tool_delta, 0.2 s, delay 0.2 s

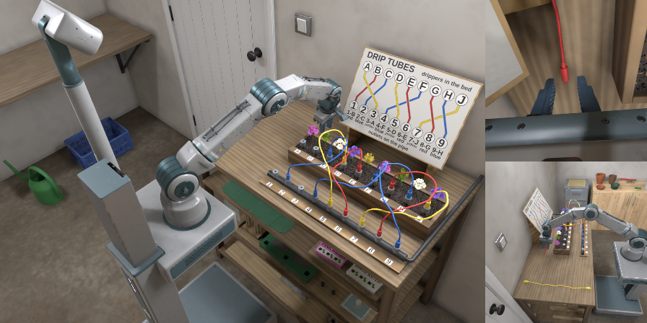R 248 1088 1354, 1 98 22, -78 14 -62, 30. Base. Camera 1149, -6 68 73, 100 9 0

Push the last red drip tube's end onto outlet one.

R500500507500500500500 B500500500
